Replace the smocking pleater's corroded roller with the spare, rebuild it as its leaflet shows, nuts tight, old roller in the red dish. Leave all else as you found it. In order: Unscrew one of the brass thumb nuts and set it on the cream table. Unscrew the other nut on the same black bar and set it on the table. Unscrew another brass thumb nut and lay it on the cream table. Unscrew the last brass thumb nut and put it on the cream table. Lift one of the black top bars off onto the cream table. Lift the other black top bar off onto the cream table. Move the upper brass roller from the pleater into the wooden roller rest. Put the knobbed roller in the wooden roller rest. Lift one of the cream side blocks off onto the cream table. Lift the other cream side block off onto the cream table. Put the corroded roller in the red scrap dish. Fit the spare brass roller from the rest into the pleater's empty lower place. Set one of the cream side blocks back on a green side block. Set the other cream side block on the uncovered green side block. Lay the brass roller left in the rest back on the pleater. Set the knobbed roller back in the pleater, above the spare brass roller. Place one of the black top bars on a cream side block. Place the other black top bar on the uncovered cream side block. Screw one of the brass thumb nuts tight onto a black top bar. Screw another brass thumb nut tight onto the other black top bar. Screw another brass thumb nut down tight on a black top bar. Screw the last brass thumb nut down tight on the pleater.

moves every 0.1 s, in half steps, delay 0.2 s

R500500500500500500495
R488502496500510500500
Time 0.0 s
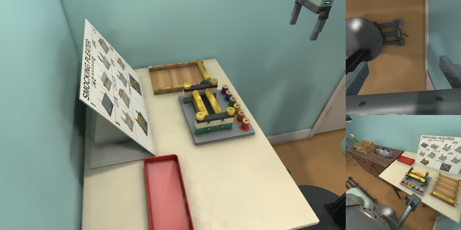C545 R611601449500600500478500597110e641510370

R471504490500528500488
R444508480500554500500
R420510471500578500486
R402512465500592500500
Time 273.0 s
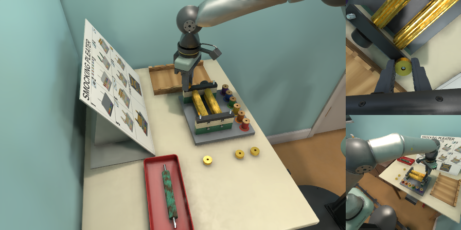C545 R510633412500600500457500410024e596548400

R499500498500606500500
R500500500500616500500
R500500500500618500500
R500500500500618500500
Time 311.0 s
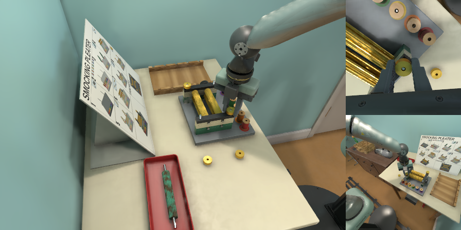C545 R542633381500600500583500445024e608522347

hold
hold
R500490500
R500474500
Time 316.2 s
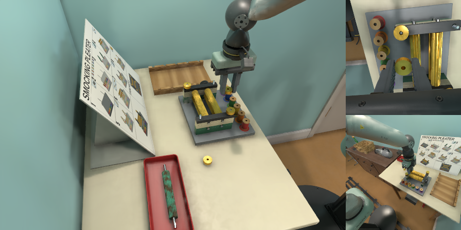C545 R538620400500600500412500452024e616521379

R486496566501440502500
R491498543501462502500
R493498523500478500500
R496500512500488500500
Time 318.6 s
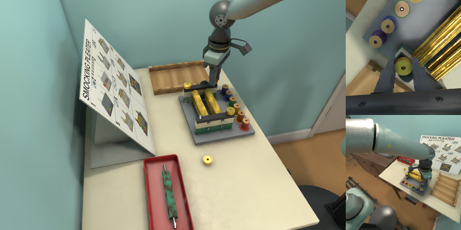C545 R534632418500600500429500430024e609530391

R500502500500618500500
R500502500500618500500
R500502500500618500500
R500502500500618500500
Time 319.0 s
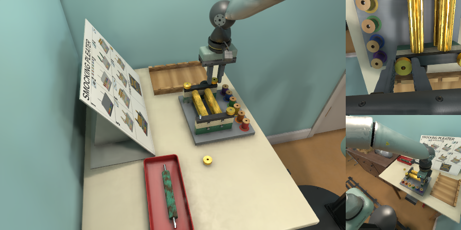C545 R534632418500600500401500512024e606530385

R500502500500618500500e481502465
R500502500500618500500
R500502500500618500500
R500502500500618500500
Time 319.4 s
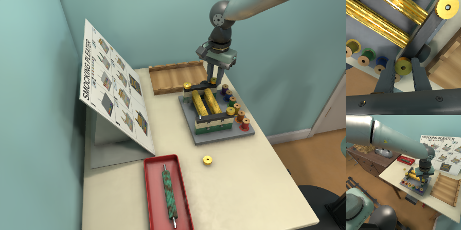C545 R534632418500600500448500585024e603530378

R500502500500618500500
R501502502500618500500
R501502502500618500500
R501502502500618500500
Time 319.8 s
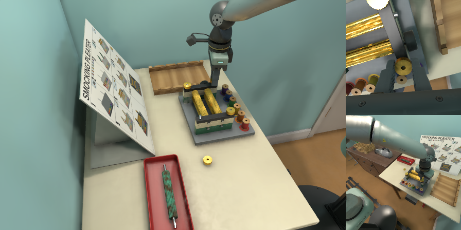C545 R534632418500600500534500594024e599531372

R501502502500618500500
R501502502500618500500
R501502502500618500500
R501502502500618500500
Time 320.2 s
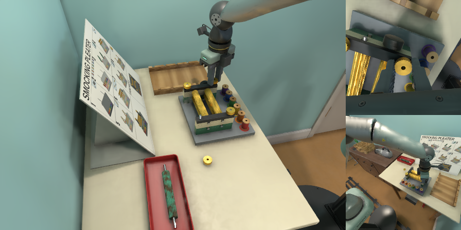C545 R534632418500600500595500532024e596533365

R501502502500618500500e478518467
R501502502500618500500
R501502502500618500500
R501502502500618500500
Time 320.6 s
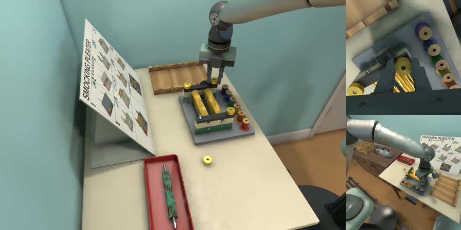C545 R534632418500600500584500446024e591536359

R501502502500618500500
R501502502500618500500
R501502502500610500500
R501502502500568500500
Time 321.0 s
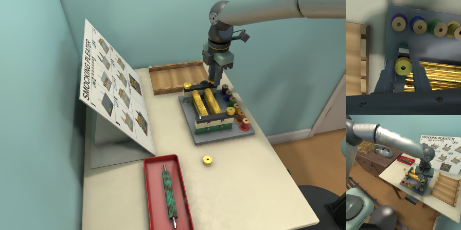C545 R534632418500600500511500401024e587541352

R501502502502524499500
hold
R501502502500500500500
R500500500
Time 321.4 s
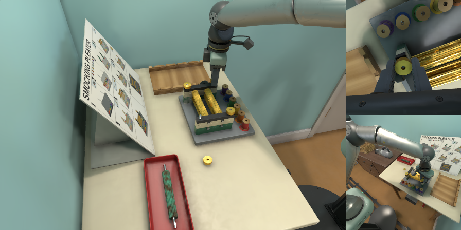C545 R534632418500600500491500400024e586542350

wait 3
R500500500500450500511
R501500502500400500500
R501500502500382500500
R500500500500382500500
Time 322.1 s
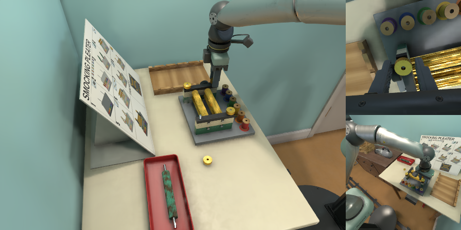C545 R534632418500600500538500407035e588540353

R499500498500382500500
R500500500500382500500
R500500500500382500500
R500498500500382500500
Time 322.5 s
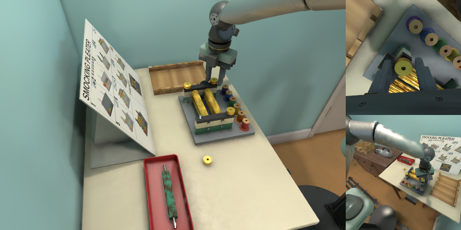C545 R534632418500600500592500462035e592535360

R500500500500384500500
R500500500500384500500
R500500500500382500500
R500500500500382500500e514492524
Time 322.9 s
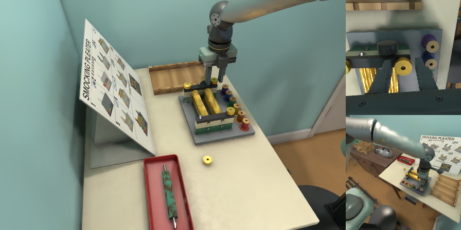C545 R534632418500600500582500557035e597532367

R500500500500382500500
R500500500500382500500
R501500502500382500500
R500500500500382500500
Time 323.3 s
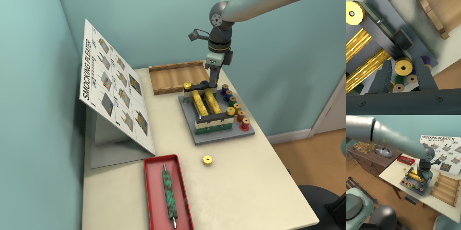C545 R534632418500600500517500599035e600530373

R500500500500384500500
R500500500500384500500
R500500500500382500500
R500500500500382500500
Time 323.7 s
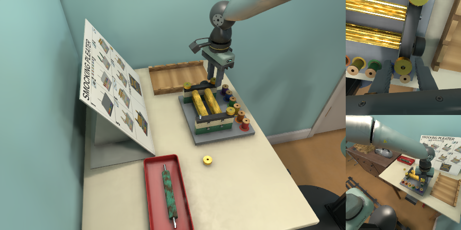C545 R534632418500600500426500567035e603530380

R500500500500382500500
R500500500500382500500
R500500500500384500500
R500500500500400500465
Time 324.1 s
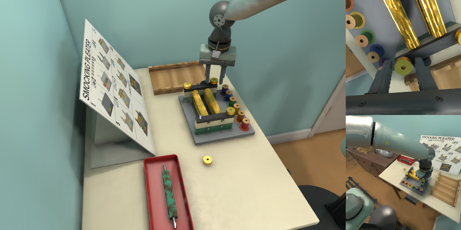C545 R534632418500600500400500494035e607530386

R500500500500482500500
R502500499500570500500
R500500500500610500500
R500500500500618500500
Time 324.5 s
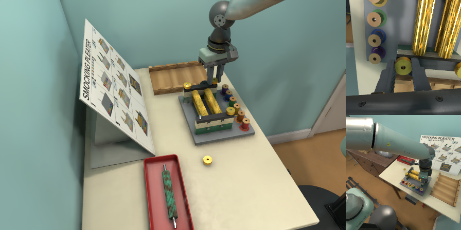C545 R534632418500600500401500489023e607530387

R500500500500620500500
R500500500500618500500
R500500500500618500500e483500464
R500500500500618500500
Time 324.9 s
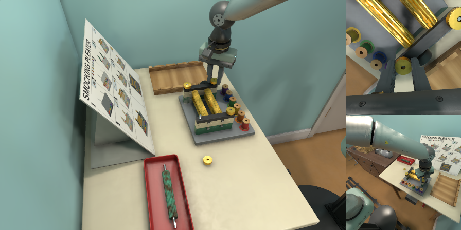C545 R534632418500600500422500563023e604530381

R500500500500618500500
R500500500500618500500
R500500500500618500500
R500500500500618500500
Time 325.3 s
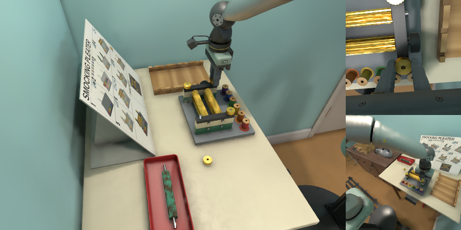C545 R534632418500600500512500599023e600530374

R500502500500618500500
R500502500500618500500
R501502502500618500500
R501500502500618500500
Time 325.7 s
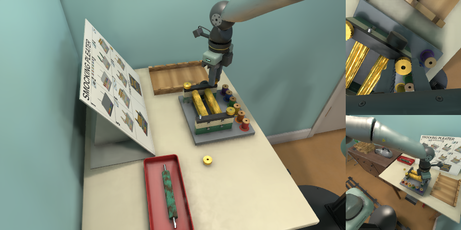C545 R534632418500600500579500561023e597532367

R501500502500618500500
R501502502500618500500
R501502502500618500500
R501502502500618500500e477522465
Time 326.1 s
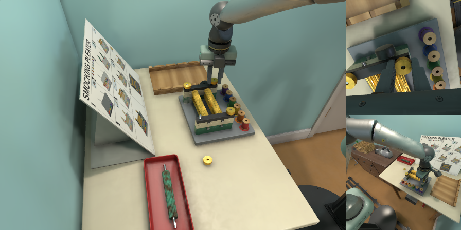C545 R534632418500600500594500466023e593535361

R501502502500618500500
R501502502500618500500
R501502502500618500500
R501500502500610500500
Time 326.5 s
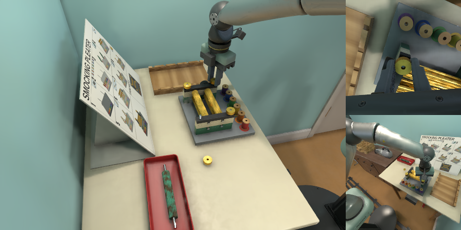C545 R534632418500600500532500405023e588539354

R501500502500568500500
hold
hold
R503500501500500500500
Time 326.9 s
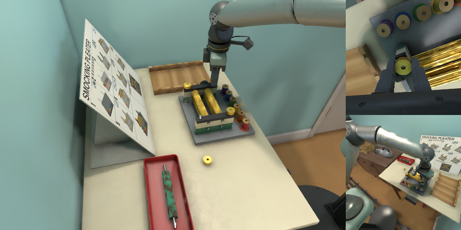C545 R534632418500600500491500400023e586542350

R503500501500492500512
R503500501500450500500
R500500500500406500500
R499500498500386500500
